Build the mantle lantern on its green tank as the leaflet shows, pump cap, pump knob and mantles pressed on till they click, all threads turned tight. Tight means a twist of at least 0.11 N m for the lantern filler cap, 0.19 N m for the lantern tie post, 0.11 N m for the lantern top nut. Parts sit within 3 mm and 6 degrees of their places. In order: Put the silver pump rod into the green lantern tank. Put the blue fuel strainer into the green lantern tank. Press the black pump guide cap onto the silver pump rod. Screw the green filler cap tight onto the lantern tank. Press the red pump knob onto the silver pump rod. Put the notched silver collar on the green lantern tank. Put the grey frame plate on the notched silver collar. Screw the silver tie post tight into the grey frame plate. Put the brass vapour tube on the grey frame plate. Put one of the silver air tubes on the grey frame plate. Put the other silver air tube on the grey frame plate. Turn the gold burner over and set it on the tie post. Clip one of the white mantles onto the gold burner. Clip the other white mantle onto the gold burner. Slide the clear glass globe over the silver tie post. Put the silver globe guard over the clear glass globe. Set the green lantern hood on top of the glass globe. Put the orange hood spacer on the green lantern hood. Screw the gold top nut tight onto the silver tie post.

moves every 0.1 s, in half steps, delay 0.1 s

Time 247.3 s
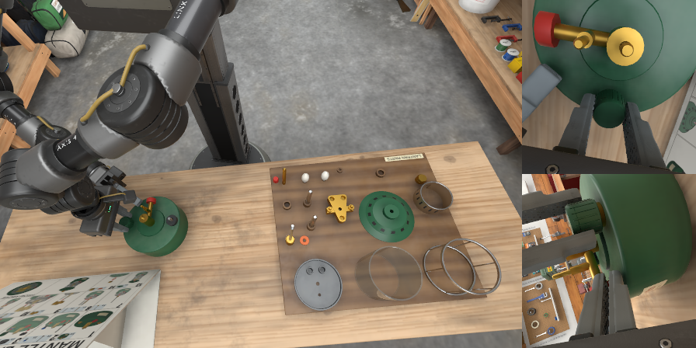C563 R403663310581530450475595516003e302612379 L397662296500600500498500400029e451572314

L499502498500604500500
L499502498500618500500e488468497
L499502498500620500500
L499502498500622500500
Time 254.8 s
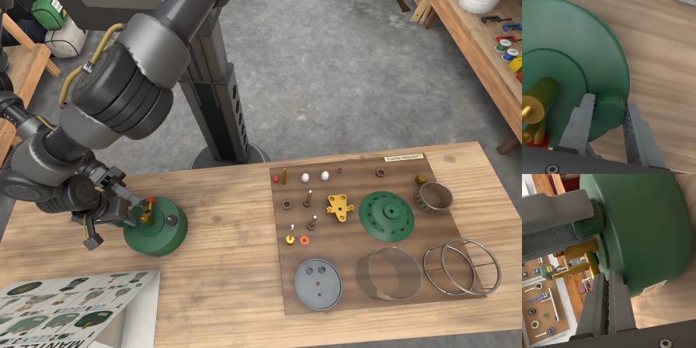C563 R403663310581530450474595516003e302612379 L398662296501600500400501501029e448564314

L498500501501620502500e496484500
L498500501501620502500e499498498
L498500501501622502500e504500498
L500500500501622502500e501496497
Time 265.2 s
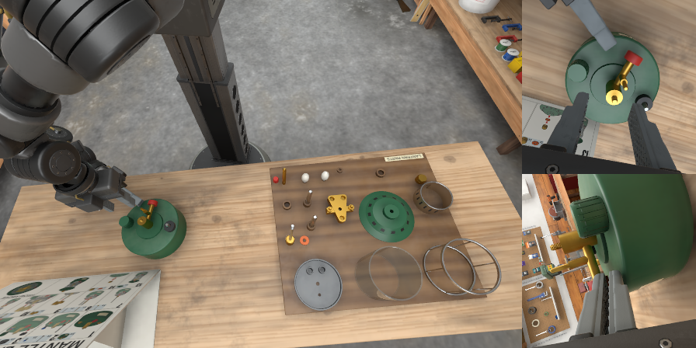C563 R404663310582530451475596515003e303612378 L411638300504600498597497522041e458533310

L620540542494452487500
L621542543494452487500
L622542545494454487500
L619540544492456488500e574552488
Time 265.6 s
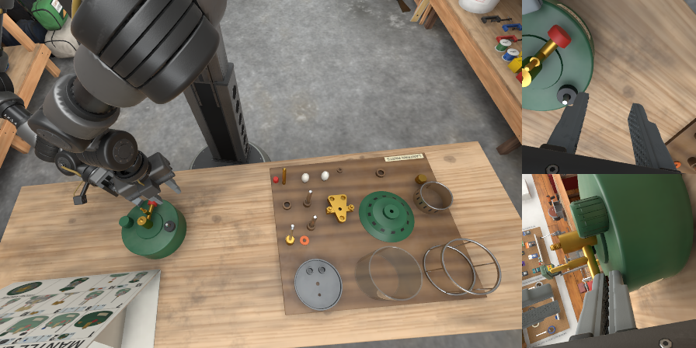C563 R404663310582530451475595516003e303612378 L436645309513599498584490553041e473537306

L619540544490456487500e577558491
L619540544490456487500e571552496
L619540542488456488500e562542500
L620538542488454488500e562540505
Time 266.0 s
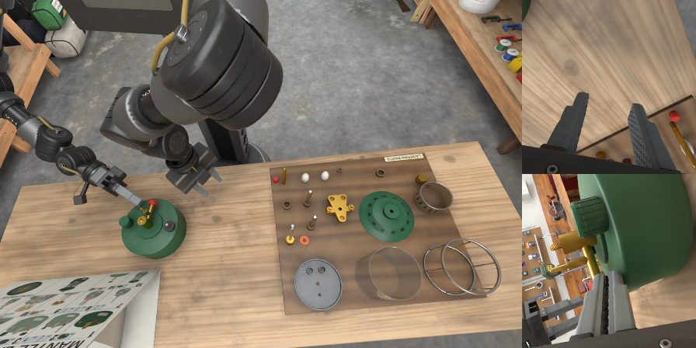C563 R404663310582530451475595516003e302613379 L460654318522598497563489577041e488548304

L619540542486456489500e562542507
L613538540486458489500e559540508
L603532536486464489500
L588528532489468490500
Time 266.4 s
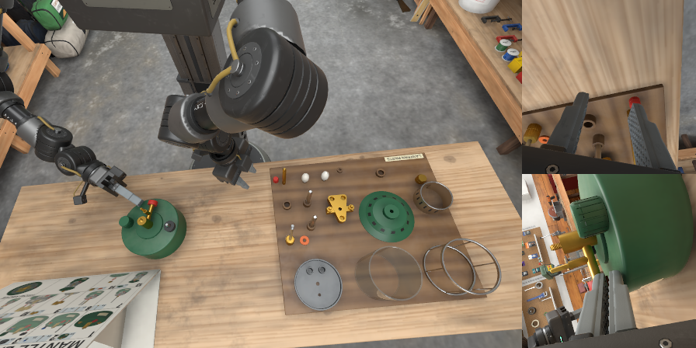C563 R404663310582530451475595516003e303612378 L484661327530595496535493593041e501556305

L569522526490474493500
L553518520491480495500
L536512512494488496500
hold
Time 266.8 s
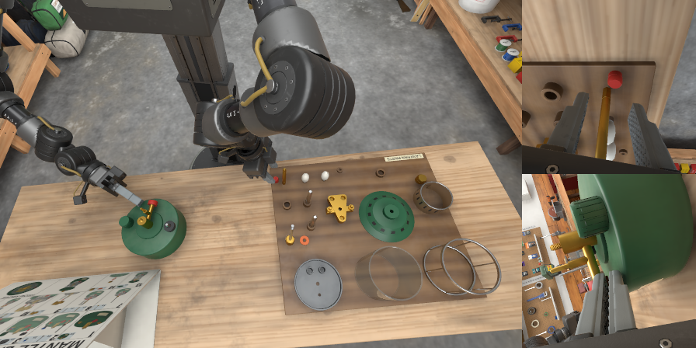C563 R404663310582530451475595516003e303612378 L499666332536593495516499599041e510562308

L503500501
hold
hold
hold
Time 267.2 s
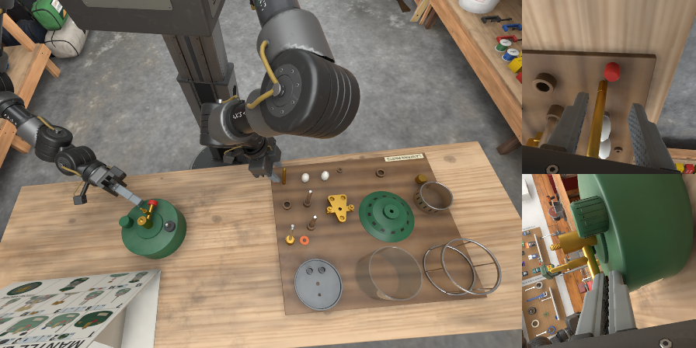C563 R404663310582530451475595516003e303612378 L501667333537593495514500599041e511563308

hold
L497518497500500500491
L494536496
L495544498e500542509
L496542500e510546513
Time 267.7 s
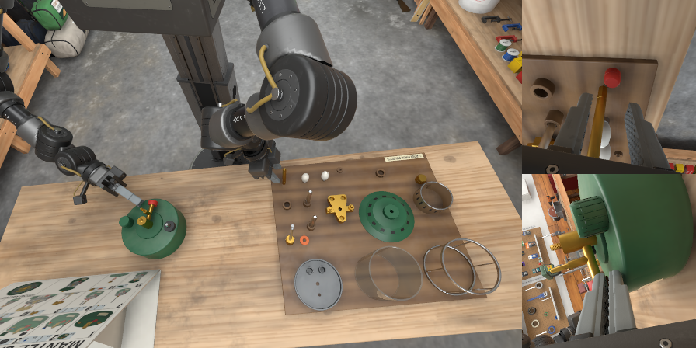C563 R404663310582530451475595516003e303612378 L501670333537593495514500599032e511566308

L498536501e510540513
L500526500e506526508
L499514498
hold
